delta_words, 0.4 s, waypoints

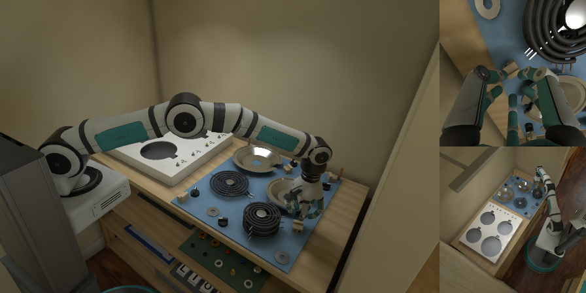R 301 664 678, 0 100 0, 29 0 96, 41, tips 0 -29 146, 27 -9 147, 17 23 146, -17 23 146, -27 -9 147. Base. Camera 761, 1 51 86, 100 -2 0

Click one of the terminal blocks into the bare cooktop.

R down 47 away 7 cw 1t500500500i500501499m500500500r500500500l500501499
